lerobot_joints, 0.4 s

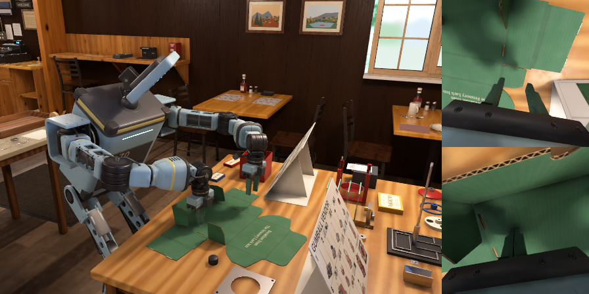R joints 118 15 -98 83 87 -81 69, 543 -40 15, 0 -1 -100, 0 100 -1, 0. L joints 119 26 -86 66 90 -89 37, 641 182 87, -1 -8 -100, 4 100 -8, 45. Torso joints 330. Base. Camera 1292 -989 759, -54 77 -34, 82 57 1
{"right_j1.pos": 118.2, "right_j2.pos": 14.8, "right_j3.pos": -98.2, "right_j4.pos": 82.6, "right_j5.pos": 87.3, "right_j6.pos": -80.8, "right_j7.pos": 68.6, "right_grip.pos": 0, "left_j1.pos": 119.1, "left_j2.pos": 26.2, "left_j3.pos": -85.8, "left_j4.pos": 65.8, "left_j5.pos": 90.3, "left_j6.pos": -88.7, "left_j7.pos": 36.9, "left_grip.pos": 40, "t1.pos": 330.1, "forward.pos": 0.0, "left.pos": 0.0, "turn_left.pos": 0.0}

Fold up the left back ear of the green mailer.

{"right_j1.pos": 117.0, "right_j2.pos": 14.5, "right_j3.pos": -98.9, "right_j4.pos": 81.6, "right_j5.pos": 86.7, "right_j6.pos": -79.7, "right_j7.pos": 68.1, "right_grip.pos": 5, "left_j1.pos": 115.3, "left_j2.pos": 25.7, "left_j3.pos": -86.0, "left_j4.pos": 63.3, "left_j5.pos": 88.0, "left_j6.pos": -85.0, "left_j7.pos": 37.0, "left_grip.pos": 40, "t1.pos": 329.7, "forward.pos": 0.0, "left.pos": 0.1, "turn_left.pos": 0.0}
